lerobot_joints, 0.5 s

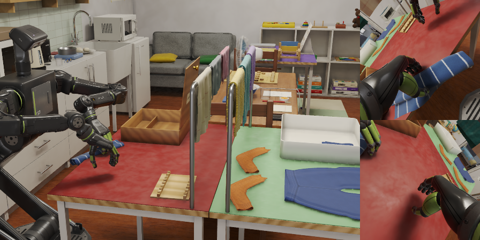R joints 97 66 -102 113 -95 47 -171, 471 -226 834, 0 0 -100, 76 65 0, 50, tips 15 14 125, 21 79 126, 4 80 125, -12 80 122, -27 82 109. L joints 74 27 -89 133 38 -86 78, 355 -6 796, 1 -2 -100, -89 45 -2, 60, tips 15 -9 124, 21 -86 126, 4 -83 125, -13 -84 122, -28 -85 109. Torso joints 289. Base. Camera 1136 -1747 1527, -22 93 -30, 97 22 -1
{"right_j1.pos": 97.1, "right_j2.pos": 66.2, "right_j3.pos": -101.8, "right_j4.pos": 113.2, "right_j5.pos": -94.6, "right_j6.pos": 47.4, "right_j7.pos": -171.3, "right_grip.pos": 52, "right_thumb_x.pos": 15.3, "right_thumb_y.pos": 14.1, "right_thumb_z.pos": 124.6, "right_index_x.pos": 21.0, "right_index_y.pos": 79.3, "right_index_z.pos": 125.5, "right_middle_x.pos": 4.0, "right_middle_y.pos": 79.6, "right_middle_z.pos": 125.3, "right_ring_x.pos": -12.4, "right_ring_y.pos": 80.1, "right_ring_z.pos": 121.5, "right_little_x.pos": -27.0, "right_little_y.pos": 82.2, "right_little_z.pos": 109.3, "left_j1.pos": 74.2, "left_j2.pos": 27.3, "left_j3.pos": -88.6, "left_j4.pos": 133.0, "left_j5.pos": 38.2, "left_j6.pos": -86.3, "left_j7.pos": 78.2, "left_grip.pos": 63, "left_thumb_x.pos": 15.2, "left_thumb_y.pos": -9.1, "left_thumb_z.pos": 124.5, "left_index_x.pos": 21.1, "left_index_y.pos": -85.7, "left_index_z.pos": 125.7, "left_middle_x.pos": 3.7, "left_middle_y.pos": -83.4, "left_middle_z.pos": 125.4, "left_ring_x.pos": -12.5, "left_ring_y.pos": -83.9, "left_ring_z.pos": 121.7, "left_little_x.pos": -27.6, "left_little_y.pos": -85.3, "left_little_z.pos": 109.4, "t1.pos": 288.6, "forward.pos": 0.0, "left.pos": 0.0, "turn_left.pos": 0.0}

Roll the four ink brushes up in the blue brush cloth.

{"right_j1.pos": 97.1, "right_j2.pos": 66.2, "right_j3.pos": -101.8, "right_j4.pos": 113.2, "right_j5.pos": -94.6, "right_j6.pos": 47.4, "right_j7.pos": -171.3, "right_grip.pos": 52, "right_thumb_x.pos": 15.3, "right_thumb_y.pos": 13.7, "right_thumb_z.pos": 124.6, "right_index_x.pos": 21.0, "right_index_y.pos": 79.4, "right_index_z.pos": 125.5, "right_middle_x.pos": 4.0, "right_middle_y.pos": 80.0, "right_middle_z.pos": 125.3, "right_ring_x.pos": -12.5, "right_ring_y.pos": 80.4, "right_ring_z.pos": 121.5, "right_little_x.pos": -27.1, "right_little_y.pos": 82.9, "right_little_z.pos": 109.4, "left_j1.pos": 74.3, "left_j2.pos": 26.9, "left_j3.pos": -88.4, "left_j4.pos": 131.9, "left_j5.pos": 38.5, "left_j6.pos": -85.8, "left_j7.pos": 77.6, "left_grip.pos": 50, "left_thumb_x.pos": 15.2, "left_thumb_y.pos": -16.0, "left_thumb_z.pos": 124.5, "left_index_x.pos": 21.1, "left_index_y.pos": -79.4, "left_index_z.pos": 125.7, "left_middle_x.pos": 3.7, "left_middle_y.pos": -78.7, "left_middle_z.pos": 125.4, "left_ring_x.pos": -12.5, "left_ring_y.pos": -77.4, "left_ring_z.pos": 121.7, "left_little_x.pos": -27.6, "left_little_y.pos": -79.3, "left_little_z.pos": 109.4, "t1.pos": 288.6, "forward.pos": 0.0, "left.pos": 0.0, "turn_left.pos": 0.0}
